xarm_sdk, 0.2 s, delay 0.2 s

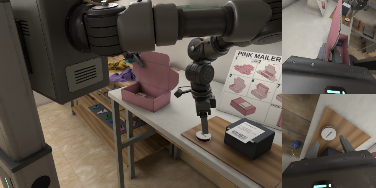R 394 -388 66, 9 -16 -98, 87 49 0, 68. L 583 61 170, -3 -83 -56, -100 2 4, 20. Base. Camera -289 -658 526, 69 59 -42, 64 -77 -2
right.set_servo_cartesian([394.4, -388.3, 65.7, -179.8, 10.3, 119.3])
right.set_gripper_position(522)
left.set_servo_cartesian([582.8, 61.5, 170.4, 176.3, -55.9, -87.8])
left.set_gripper_position(152)
base.move(0.0, 0.0, 0.0)

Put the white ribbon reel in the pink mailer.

right.set_servo_cartesian([394.9, -387.9, 66.0, -179.9, 10.3, 119.4])
left.set_servo_cartesian([583.3, 61.3, 170.3, 176.2, -55.9, -87.8])
left.set_gripper_position(106)
